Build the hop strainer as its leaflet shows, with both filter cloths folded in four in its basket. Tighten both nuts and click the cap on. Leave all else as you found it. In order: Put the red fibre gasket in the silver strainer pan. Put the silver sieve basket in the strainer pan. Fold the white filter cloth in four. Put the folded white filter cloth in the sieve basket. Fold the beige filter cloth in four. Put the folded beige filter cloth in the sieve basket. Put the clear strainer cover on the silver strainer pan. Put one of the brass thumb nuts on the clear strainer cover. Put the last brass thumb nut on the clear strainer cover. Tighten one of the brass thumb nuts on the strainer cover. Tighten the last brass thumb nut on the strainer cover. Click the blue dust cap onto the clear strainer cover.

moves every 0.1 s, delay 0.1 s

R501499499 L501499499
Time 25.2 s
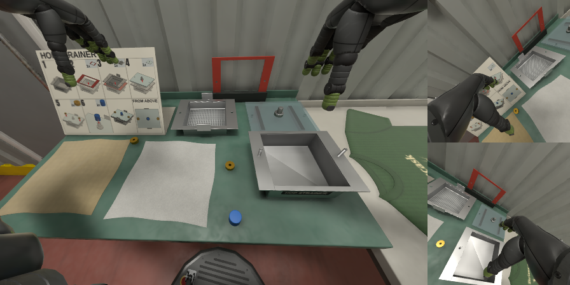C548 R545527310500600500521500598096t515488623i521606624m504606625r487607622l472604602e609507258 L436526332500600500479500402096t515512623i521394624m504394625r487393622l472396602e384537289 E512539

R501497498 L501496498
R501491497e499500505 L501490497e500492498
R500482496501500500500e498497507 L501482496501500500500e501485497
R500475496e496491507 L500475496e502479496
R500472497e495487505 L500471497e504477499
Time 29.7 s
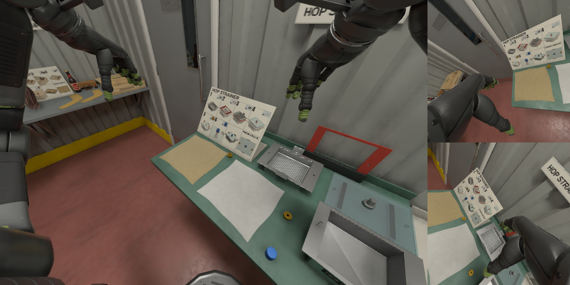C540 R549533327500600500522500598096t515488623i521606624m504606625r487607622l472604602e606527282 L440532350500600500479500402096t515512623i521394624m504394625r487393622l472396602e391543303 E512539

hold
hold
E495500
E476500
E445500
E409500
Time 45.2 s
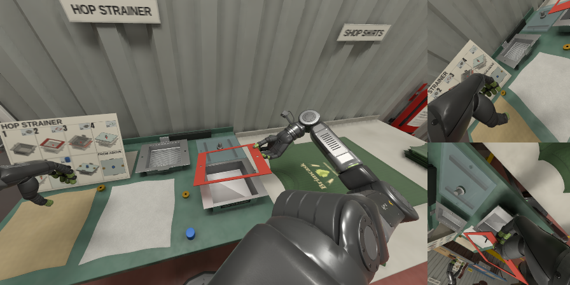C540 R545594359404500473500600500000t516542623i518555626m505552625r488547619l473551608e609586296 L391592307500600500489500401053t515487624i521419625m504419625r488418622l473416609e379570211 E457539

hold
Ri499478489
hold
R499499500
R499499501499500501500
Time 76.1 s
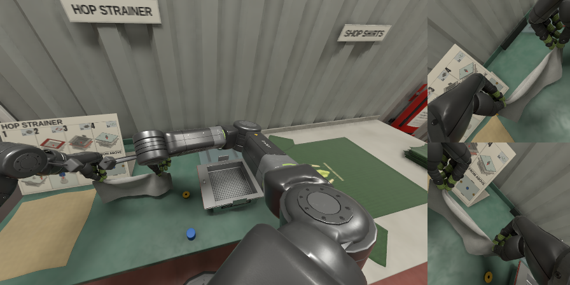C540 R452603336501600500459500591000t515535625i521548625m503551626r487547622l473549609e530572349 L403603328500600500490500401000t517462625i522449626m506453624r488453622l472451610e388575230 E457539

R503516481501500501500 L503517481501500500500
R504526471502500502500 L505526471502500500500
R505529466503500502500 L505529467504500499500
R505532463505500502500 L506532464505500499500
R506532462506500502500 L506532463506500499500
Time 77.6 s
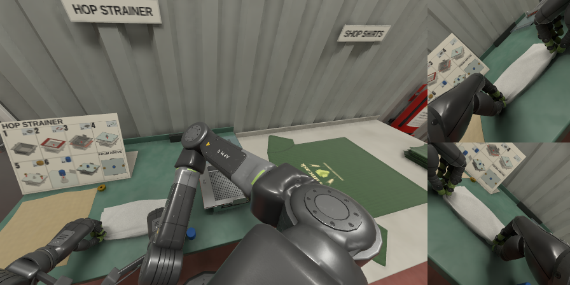C540 R457634299488596524460474588000t515536625i521548625m502552626r487547622l473549609e493568336 L409634292502597525490526404000t517462625i522449626m506453624r488453622l472451610e389594181 E457539

Rt500490500i500517501m501518501r499521500l499522501 Lt498513500i499484500m499479502r499479500l499482500
Rt499486500i498520500m500516499r500517500l500515500 Lt498517500i499483500m499483501r500483500l501483500
Rt499483501i499518500r500511500l501506499 Lt498518501i500484499m499486501r501490499
Rt500493501i500508500m500503499l501503499 Lt499508500i500494499m499495500r501496500l501494499
Rt500496500i500501500l501503499 Lt500501500
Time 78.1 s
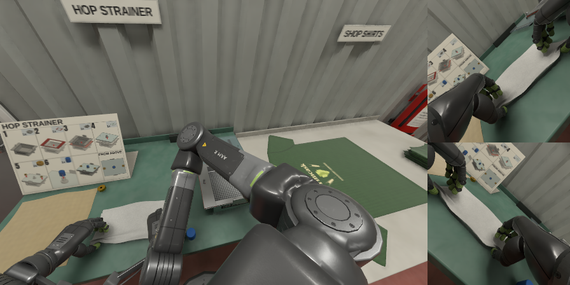C540 R457635298489596524461474588029t515526624i521570625m504570625r487569622l472568610e490567334 L409635291502597525490526404030t515476624i521430625m504432625r487432622l472430610e389594179 E457539

Rt500497501 Lr500499500
R501499500t501497501
Rt501493501i500503500m500503500r500503500l500504500 Lt500503500i500497501m500497500r500496500l500497500
R502496500t501491500i500505500m500504500r500505500l500505500 L501496500t500505500i500496501m500495500r500495500l500495500
R503492500t501490500e497490500 L500491500i500496500
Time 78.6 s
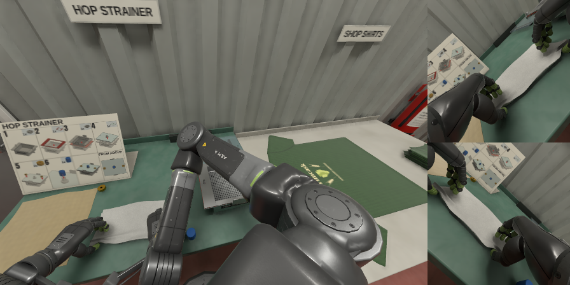C540 R457634298489597524461474588032t515523624i521571625m504571625r487571622l472573609e490567335 L409635291502597525490526404033t515477624i521429625m504429625r487429622l472427609e389594179 E457539

R505481501t500494500e495478499 L497480500
R506472501t500501500e495467501 L495471499
R507468501e498467501 L494468499
R507472501t499503500e500470502 L495472499
R506483501 L497483500
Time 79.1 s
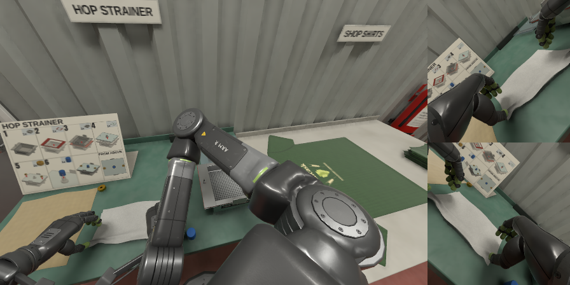C540 R459624299489596524461474588041t516518624i521574625m504574625r487575622l472576609e489556335 L407624291502597526491526404040t515481624i521426625m504425625r487425622l472423609e387590179 E457539

hold
Rt500501500
L501499500
hold
R501499500
hold
R501499501 L502499501
hold
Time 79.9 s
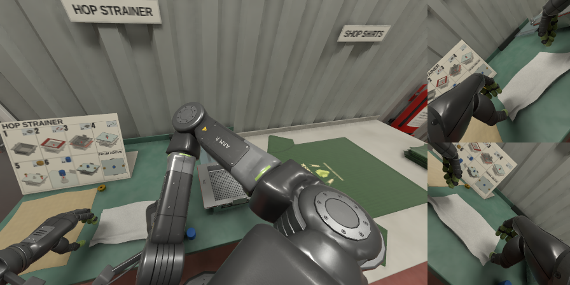C540 R460621299489597524461474588040t515519624i521574625m504574625r487575622l472576609e489552335 L406621291502597525490526404040t515481624i521426625m504425625r487425622l472423609e386588179 E457539

hold
hold
R498498503500495499500t500497500i500503500m500503500r500503500l500503500 L492493503499499500500t500502500i500498500m500498500r500497500l500497500
R494497506499491498500t500492500i500508500m500509500r500509500l500508500 L481486507497498500500t500507500i500493500m500493500r500493500l501495500
R489495511498484497500t500488500i500512500m500512500r500512500l500511500 L466477512495497500500l501495500
R485494514497479496500i500509500e528469515 L457472516493497500500l500496500e488479523
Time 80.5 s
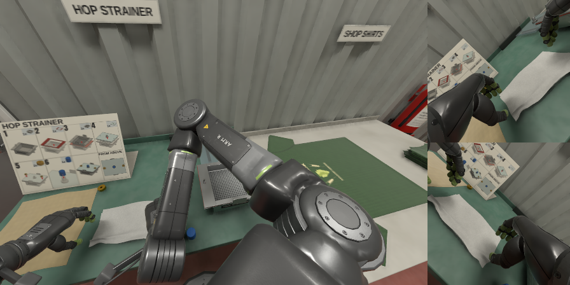C540 R459620300489597523455475586045t515517624i521577625m504577625r487578622l472580609e491549337 L403619292502597524492524403044t515483624i521424625m504423625r487423622l472421609e385586181 E457539

R480492517497472495500e539464517 L449466518491496501500l500497500
R476493517496468494500l500501500e546465518 L447465518491495501500
R473496513496464494500l500501500e544471515 L448465517491495501500
R472501507496462494500 L454469516492496500500
R472506500496462494500e525497509 L465475512494497501500
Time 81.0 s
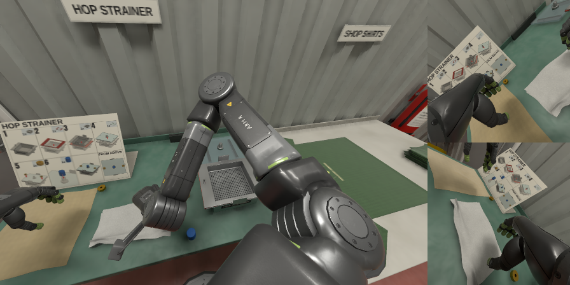C540 R448619306490599513420485557064t515507624i521586625m504586625r487587622l472589609e509534344 L379604299501599510498510401053t515487624i521419625m504419625r487419622l473416609e380576194 E457539

R473510498495463493500e515501506 L476483507496498501500
R476510496495467494500e505503503 L488491503
R479507497496471496500e496497498
R484508496497478497500e491499497
R488511498498483498500e488502496
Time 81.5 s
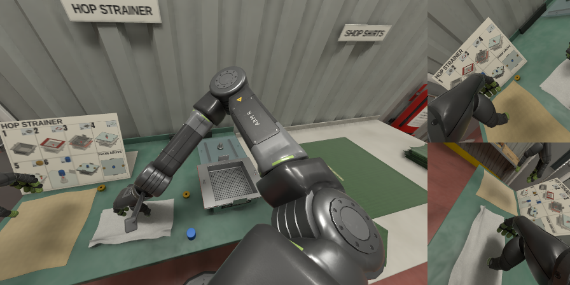C540 R436623305497600502400497503064t515507624i521586625m504586625r487587622l472589609e514532345 L368597302500600504501504400053t515487624i521419625m504419625r487419622l473416609e379570203 E457539

R493516498499490499500e490510499
R497520499499495500500e492517501
R500521499499498500500e494521502
R501519500e497521503
R501512500
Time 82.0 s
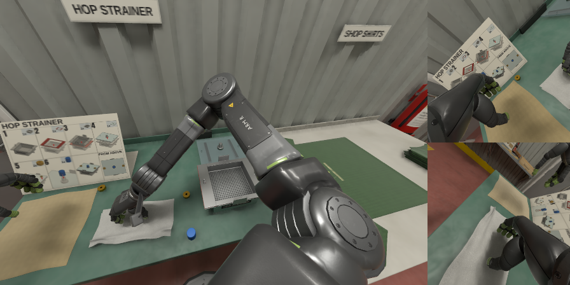C540 R432631305500600500401500486064t515507624i521586625m504586625r487587622l472589609e509537345 L368597302500600504501504400053t515487624i521419625m504419625r487419622l473416609e379571203 E457539

hold
hold
hold
hold
R501500500
R501502500
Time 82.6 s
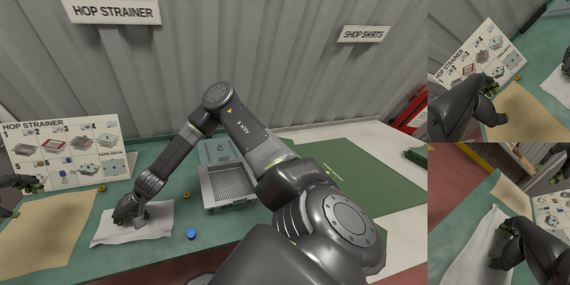C540 R432635305500600500401499486064t515507624i521586625m504586625r487587622l472589609e509541345 L368598303500600504501504400053t515487624i521419625m504419625r487419622l473416609e379571203 E457539

R501503500
R501503499
R502503499
R502504499
R502504500
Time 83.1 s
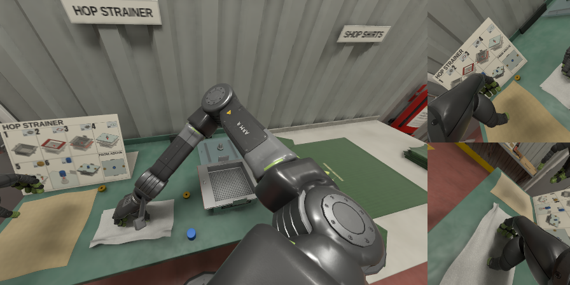C540 R432637305499600500401499486064t515507624i521586625m504586625r487587622l472589609e509543345 L368598303500600504501504400053t515487624i521419625m504419625r487419622l473416609e379571203 E457539

hold
R502504500t501501500
Rm501501500
Rm501501501
Rt501502500
hold
Rt500504500i500497500m500498500r500498500l500499500
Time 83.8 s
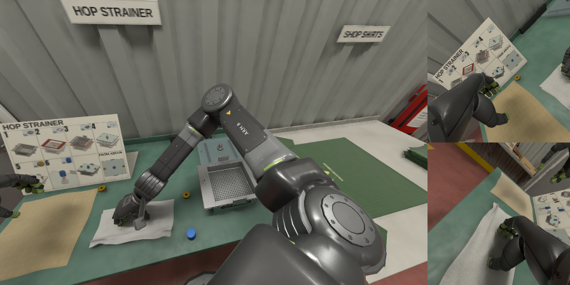C540 R432637305499600500401499486064t515506624i521586625m504586625r487587622l472589609e509543346 L368598303500600504501504400053t515487624i521419625m504419625r487419622l473416609e379571203 E457539

Rt500506500i500495500m500495500r500496500l500496500
Ri500495500
R502503500t500506500i500495500m500495500r500495500l500496500
Rt500506500i500495500m500495500r500495500l500496500
Ri500495500r500495500l500496500
Rt500506500i500495500m500496500r500495500l500496500
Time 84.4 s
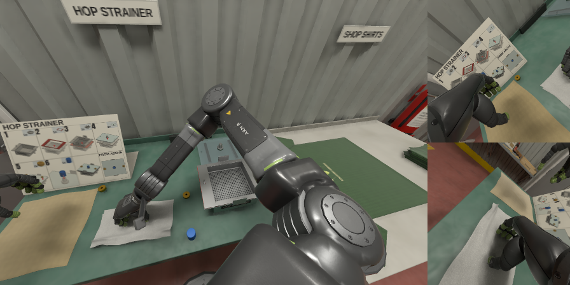C540 R432637305499600500401499486055t515510624i521580625m504581625r487581622l473583609e509543346 L368598303500600504501504400053t515487624i521419625m504419625r487419622l473416609e379571203 E457539

Ri500495500m500496500r500494500l500496500
Rt500505500i500495500m500496500r500494500l500496500
Rt500505500i500495500m500496500r500494500l500496500
Rt501505500i500495500m500496500r500494500l500496500
Rt501505500i500495500m500496500r500494500l500496500
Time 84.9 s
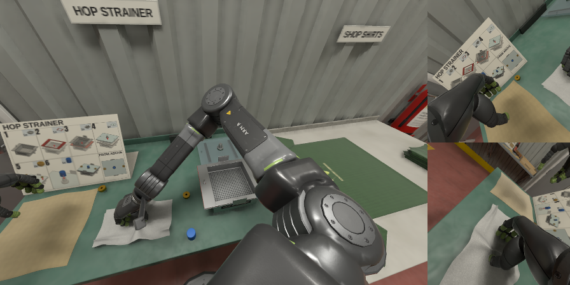C540 R432637305499600500401499486045t514514624i521575625m504575625r487572622l473577609e509543346 L368598303500600504501504400053t515487624i521419625m504419625r487419622l473416609e379571203 E457539

Rt501505500i500495500m500496500r500494500l500496500
Rt500505500i500495500m500496500r500494500l500496500
Rt500505500i500495500m500496500r500494500l500496500
Ri500495500m500496500r500494500l500495500
R502503500t500505500i500495500m500496500r500494499l500495500
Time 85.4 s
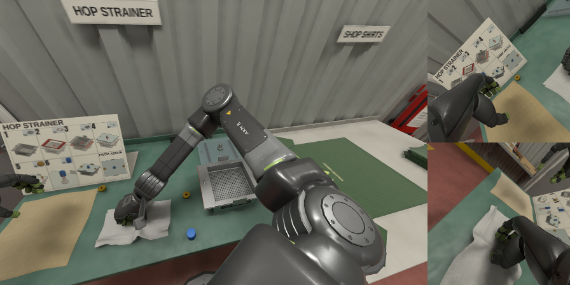C540 R432637305499600500401499486035t515519624i521568625m504569625r487563622l473571609e509543346 L368598303500600504501504400053t515487624i521419625m504419625r487419622l473416609e379571203 E457539

Ri500495500m500496500r500494499l500495500
Rt500505500i500494500m500496500r500494500l500495500
Rt500505500i500494500m500496500r500495500l500495500
Rt500505500i500494500m500496500r500495500l500495500
Rt500505500i500494500m500496500r500494500l500495500
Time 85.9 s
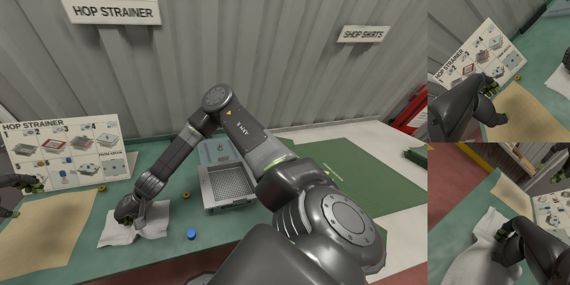C540 R432636305499600499401499486023t515523624i521561626m504562625r487554622l473563609e509543346 L368598303500600504501504400053t515487624i521419625m504419625r487419622l473416609e379571203 E457539

Rt501506500i500494500m500496500r500495500l500495500
Rt501506500i500494499m500496500r500496500l500494500
R503503500t500506500i500494499m500496500l500494500
Rt500506500i500494499m500496500l500494500
Rt500506500m500496500l500494500
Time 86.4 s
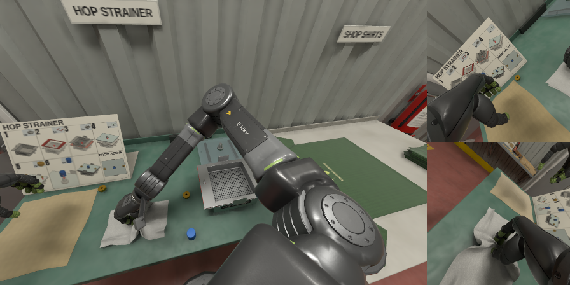C540 R432636305499600500401499486010t515529624i521553625m504556625r487548622l472555610e509543346 L368598303500600504501504400053t515487624i521419625m504419625r487419622l473416609e379571203 E457539

Rt500502500i500495499m500495500
Rm500495500
Rm500495500
Rm500495500
Rt502518495i499494497m500497498
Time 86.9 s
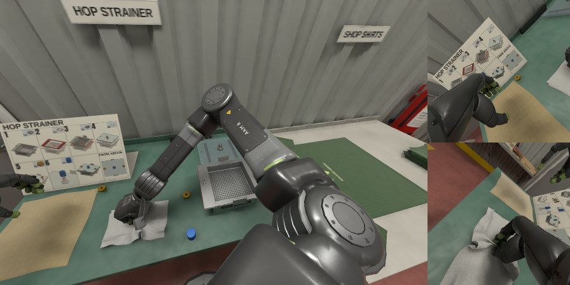C540 R432636305500600500401500486005t515530625i521549625m504550626r487547622l472549610e509543346 L368598303500600504501504400053t515487624i521419625m504419625r487419622l473416609e379571203 E457539

Rt503532488i498486494m500494496
Rt505541480i498481490m501492494
hold
Rt505539481
Ri497480490
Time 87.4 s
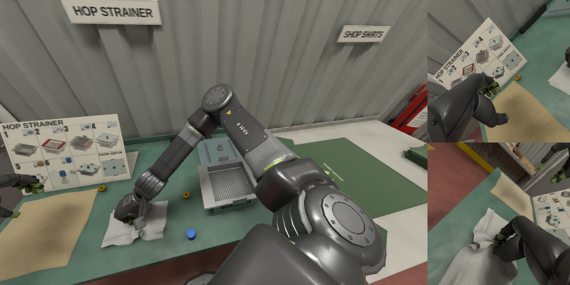C540 R432636305499600500401499486000t515534624i521549625m506550625r487548622l472549610e509543346 L368598303500600504501504400053t515487624i521419625m504419625r487419622l473416609e379571203 E457539

Ri498479490
hold
R501496500m499489494
R502487500i497479489m499488494
R502476499t505539480
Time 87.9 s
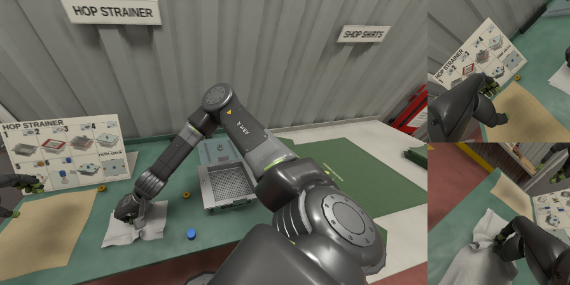C540 R432636305500600500401500486000t515535624i521549625m508550625r487548622l472549610e509542345 L368598303500600504501504400053t515487624i521419625m504419625r487419622l473416609e379571203 E457539

R503466500
R505457500m496489494e514470498
R507448501e522469499
R510442502e527468498
R515440505m503488494e534469498
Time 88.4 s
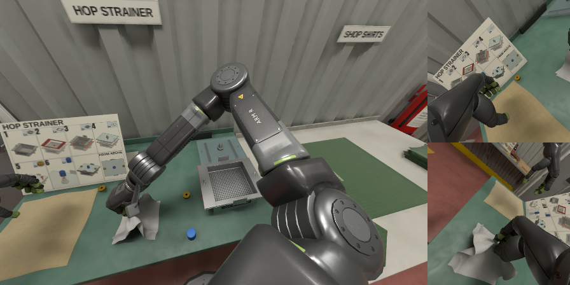C540 R434616305499600500401499486000t515535624i522550626m501550625r487548622l472549610e515530345 L368598303500600504501504400053t515487624i521419625m504419625r487419622l473416609e379571203 E457539

R521443508500499500500i497477488e541472498
R531450513e550479499
R539458519500498499500
R547468524500497499500
R551476527500497499500t506539480
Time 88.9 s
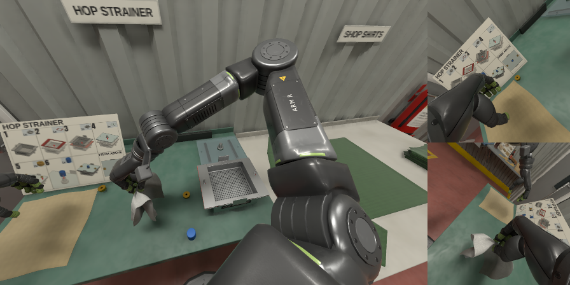C540 R447592311499600500401499484000t514535624i521550626m502550625r487548622l472549610e537518344 L368598303500600504501504400053t515487624i521419625m504419625r487419622l473416609e379571203 E457539

R554481529500497499500e570521498
R553483528500497499500e566526494
R553485527500497499500e563528489
R551487524
R546492520500498499500
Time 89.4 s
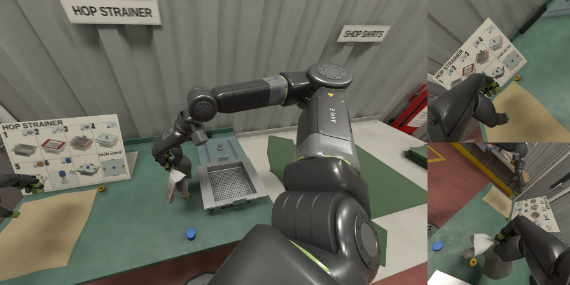C540 R469584323499600500402499480000t514535624i521550626m502550625r487548622l472549610e569528342 L367598303500600504501504400053t515487624i521419625m504419625r487419622l473416609e379571203 E457539

R541496515
R538500513
R537502510
R537503509
R536504508
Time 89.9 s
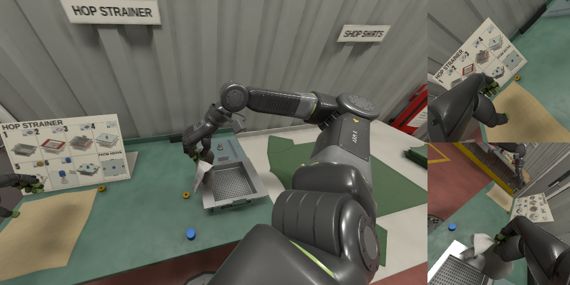C540 R491582332499600500402499478000t515535624i521550626m502550625r487548622l472549610e589544334 L367598303500600504501504400053t515487624i521419625m504419625r487419622l473416609e379571203 E457539

R532503507
R524502505
R513501502
hold
hold
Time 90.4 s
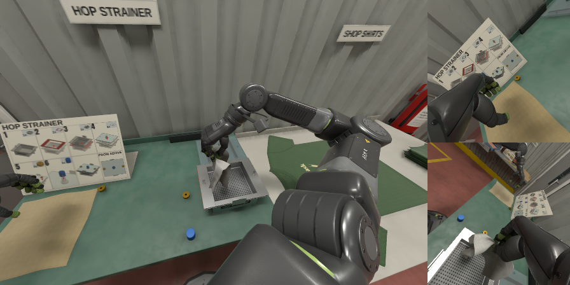C540 R503584334500600500402500478000t515535624i521550626m502550625r487548622l472549610e598556327 L367597303500600504501504400053t515487624i521419625m504419625r487419622l473416609e378571203 E457539

hold
hold
hold
R499499499
hold
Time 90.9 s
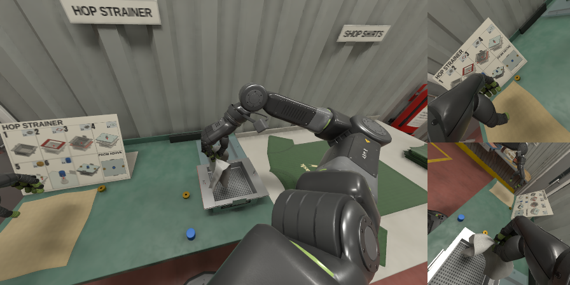C540 R503584334500600500402500478000t515535624i521550626m502550625r487548622l472549610e598556327 L367598303500600504501504400053t515487624i521419625m504419625r487419622l473416609e378571203 E457539

hold
hold
hold
hold
hold
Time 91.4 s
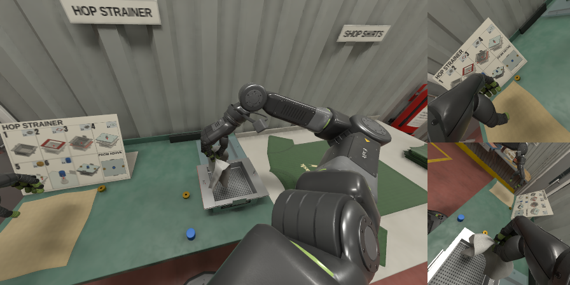C540 R503584334500600500402500478000t515535624i521550626m502550625r487548622l472549610e598556327 L367598303500600504501504400053t515487624i521419625m504419625r487419622l473416609e378571203 E457539

hold
hold
hold
R504508500
R509518501
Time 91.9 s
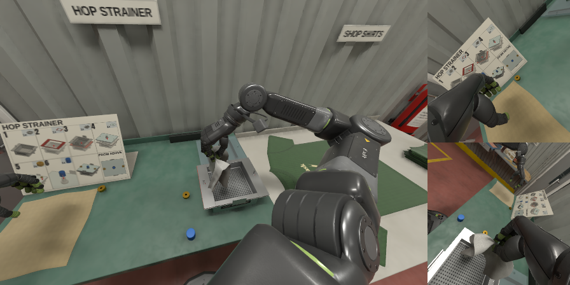C540 R503584334500600500402500478000t515535624i521550626m502550625r487548622l472549610e598556327 L367598303500600504501504400053t515487624i521419625m504419625r487419622l473416609e378571203 E457539

R513526502500500501500
R513528502500500502500e512523483
R513531502500500503500e512519481
R512531501500500503500e512517480
R514530502500500503500
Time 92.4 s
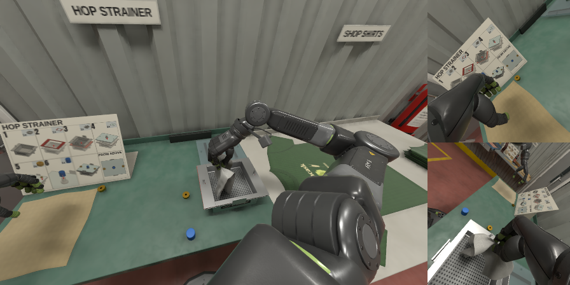C540 R509597336497600500402497478000t515535624i521550626m502550625r487548622l472549610e603564320 L367597303500600504501504400053t515487624i521419625m504419625r487419622l473416609e378571203 E457539

R516528503499500504500
R519528504499500505500
R521526504499500505500
R521522504500500504500
R520518504499500504500e507516477
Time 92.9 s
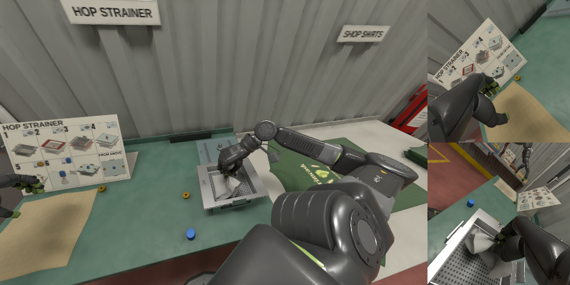C540 R517612338490599498403490478000t515535624i521550626m502550625r487548622l472549610e609572308 L367598303500600504501504400053t515487624i521419625m504419625r487419622l473416609e378571203 E457539

R518515504499500504500e505516479
R517514503499500503500
R516512503500500502500
R515511503500500502500t505538481l500501500
R509506502t503525490i499488495m502497497r500507501l498506501
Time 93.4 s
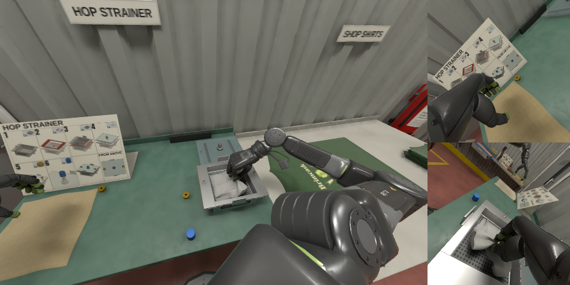C540 R526619340484599497404484478000t515535624i521551626m502550625r487548622l472549610e612579298 L367598303500600504501504400053t515487624i521419625m504419625r487419622l473416609e378571203 E457539

Rt501499499i500510500m502515500r499520501l497518502
R499498499500500500500t501481500i500526500m501524501r499527501l500530500
R499498499t500476500i500527499m501524500r500525500
Ri500520499m501515499r502513499
Rt500491500i500509499m501509499r501507498l502506499
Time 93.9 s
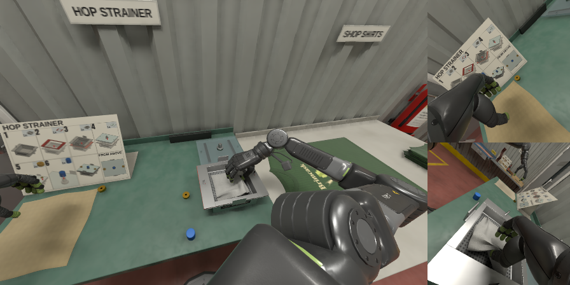C540 R527620340483598497404483478040t515519624i521575626m503574626r486576623l471578610e612580296 L367598303500600504501504400053t515487624i521419625m504419625r487419622l473416609e378571203 E457539

Ri500503500r501502499l501503499
hold
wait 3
R500498500
R500493500
R501488500
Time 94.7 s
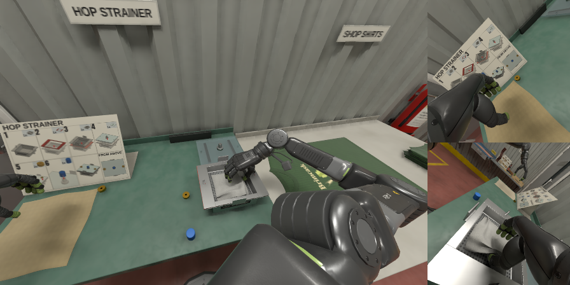C540 R527620340483598497404483478051t515514624i521580625m504580625r488580622l472582609e612580296 L367598303500600504501504400053t515487624i521419625m504419625r487419622l473416609e378571203 E457539

R500481499
R500477500e499499503
R498475499500500499500e499498505
R496474499500500498500e498496509
R488471497501500494500e497488519
